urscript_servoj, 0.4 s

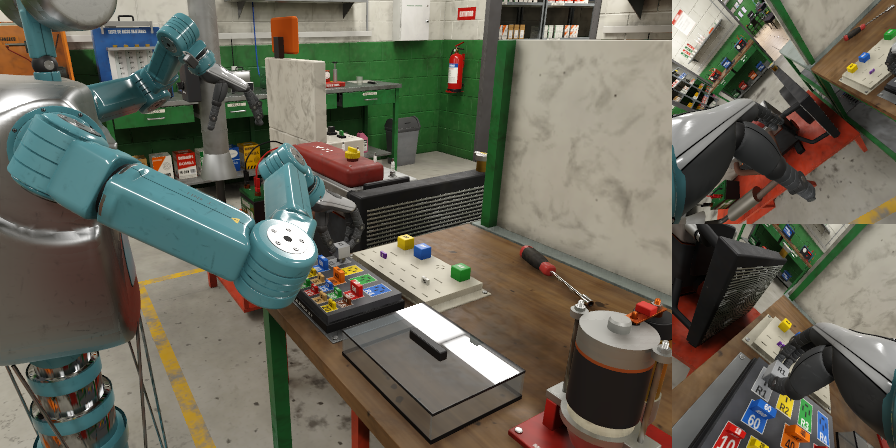R joints 63 35 -63 114 -154 87 -116, 538 -136 73, 10 0 -100, 100 0 10, 22, tips 15 29 124, 23 66 125, 7 66 125. L joints 98 47 -56 128 73 -109 71, 443 187 288, 0 0 -100, -100 0 0, 96, tips 15 12 123, 21 -106 124, 4 -106 125. Torso joints 287. Base. Camera 72 -958 480, 45 82 -36, 87 -49 -2
servoj([1.1003, 0.6177, -1.1004, 1.9932, -2.6819, 1.5265, -2.0194]) # right
rq_move(197) # right
set_thumb([0.015, 0.029, 0.124]) # right
set_index([0.023, 0.066, 0.125]) # right
set_middle([0.007, 0.066, 0.125]) # right
servoj([1.7017, 0.8146, -0.9702, 2.2294, 1.2687, -1.8975, 1.2315]) # left
rq_move(0) # left
set_thumb([0.015, 0.012, 0.123]) # left
set_index([0.021, -0.106, 0.124]) # left
set_middle([0.004, -0.106, 0.125]) # left
set_torso([0.287])
set_base([0.000, 0.000, 0.0000])

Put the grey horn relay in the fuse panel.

servoj([1.0811, 0.6176, -1.1151, 1.9724, -2.7027, 1.4943, -2.0153]) # right
rq_move(236) # right
set_thumb([0.018, 0.059, 0.111]) # right
set_index([0.022, 0.051, 0.120]) # right
set_middle([0.005, 0.052, 0.118]) # right
servoj([1.7010, 0.8131, -0.9719, 2.2251, 1.2662, -1.8959, 1.2285]) # left
set_base([0.000, 0.000, -0.0001])
